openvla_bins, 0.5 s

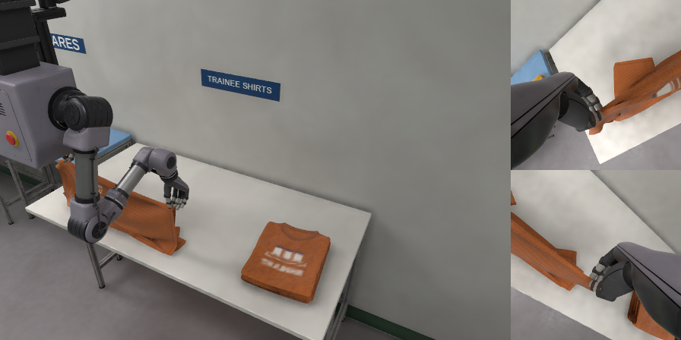R -326 138 1407, -19 96 20, 42 -11 90, 0, tips 16 44 122, 21 58 125, 5 59 124, -11 54 122, -30 55 109. L -860 -45 1659, -21 96 16, -41 7 -91, 0, tips 15 -43 122, 21 -58 125, 5 -57 125, -11 -53 122, -29 -53 109. Base. Camera 1900, 2 -85 -53

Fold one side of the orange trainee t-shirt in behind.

138 138 159 146 133 121 0 128 128 128 128 128 128 128 128 128 128 128 128 128 128 128 140 132 158 131 129 126 0 128 128 128 128 128 128 128 128 128 128 128 128 128 128 128 128 128 128
